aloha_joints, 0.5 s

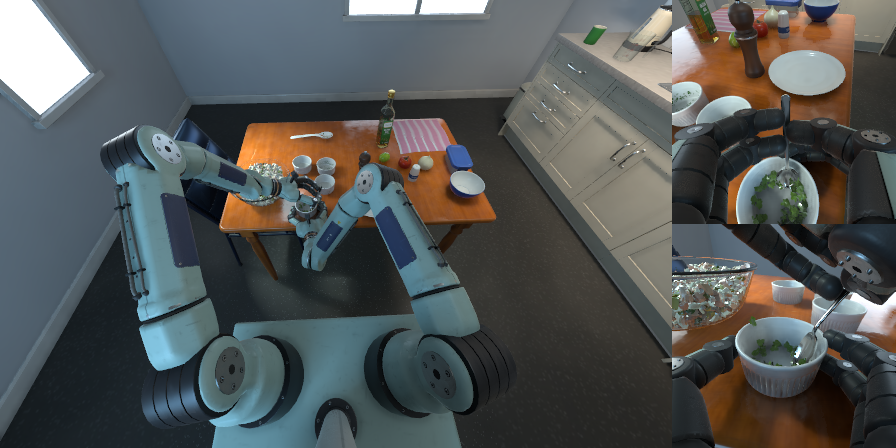R joints -13 85 13 106 48 -108 93, 677 92 782, 97 14 -21, 14 -99 0, 85, tips 0 -57 176, 15 52 178, -15 49 178. L joints 7 54 0 97 63 45 -66, 694 39 856, 30 -80 -52, -93 -36 1, 0, tips 0 13 159, 15 -8 160, -15 -8 160. Torso joints 500. Camera 42 -2 1574, 56 -3 -82, -5 -100 0
[0.128, 0.946, 0.001, 1.690, 1.093, 0.790, -1.148, 0.00, 0.000, 0.013, 0.159, 0.015, -0.008, 0.160, -0.015, -0.008, 0.160, -0.227, 1.475, 0.225, 1.849, 0.834, -1.876, 1.630, 0.56, 0.000, -0.057, 0.176, 0.015, 0.052, 0.178, -0.015, 0.049, 0.178, 0.500]

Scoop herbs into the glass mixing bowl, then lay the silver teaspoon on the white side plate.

[-0.162, 0.951, -0.213, 1.626, 0.813, 0.640, -0.668, 0.00, 0.000, 0.010, 0.157, 0.015, -0.005, 0.158, -0.015, -0.007, 0.159, -0.228, 1.477, 0.224, 1.847, 0.834, -1.876, 1.630, 0.46, 0.000, -0.047, 0.176, 0.015, 0.044, 0.177, -0.015, 0.042, 0.177, 0.500]
